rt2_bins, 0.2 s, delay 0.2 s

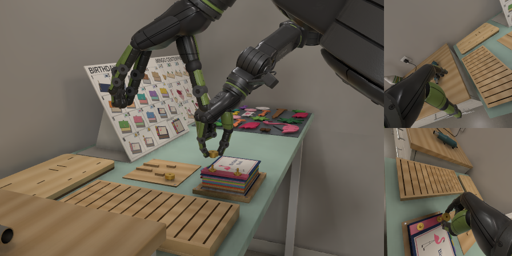R 460 -88 73, 0 0 -100, 77 64 0, 10, tips 15 29 124, 16 64 125, 7 45 63, -10 43 56, -22 42 51. L 457 239 239, 0 0 -100, -100 0 0, 96, tips 15 12 123, 21 -106 124, 4 -106 125, -13 -107 122, -28 -104 102. Base. Camera 261 763 331, 27 -93 -23, -96 -29 2

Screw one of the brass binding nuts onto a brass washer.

0 128 129 126 128 128 128 255 128 128 128 128 128 128 128 128 128 128 128 128 128 128 128 128 128 128 128 128 128 0 128 128 128 128 128 128 128 128 128 128 128 128 128 128 128 128 128 128
